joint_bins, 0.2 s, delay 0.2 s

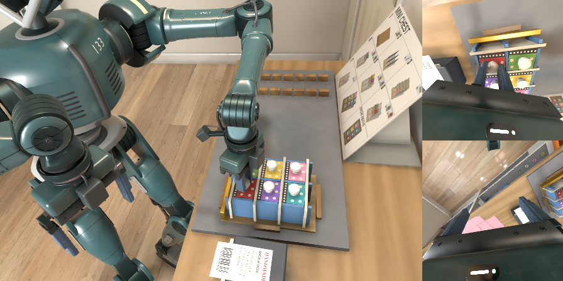R joints 110 52 -90 118 -71 98 -112, 373 -195 258, 0 0 -100, 0 100 0, 110. L joints 93 30 -99 98 -89 82 -109, 458 99 107, 0 0 -100, -6 100 0, 23. Torso joints 371. Base. Camera 749 -303 706, -50 54 -68, 79 60 -11

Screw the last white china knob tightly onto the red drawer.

128 128 128 128 128 128 128 255 127 128 129 128 127 130 46 31 128 128 128 128
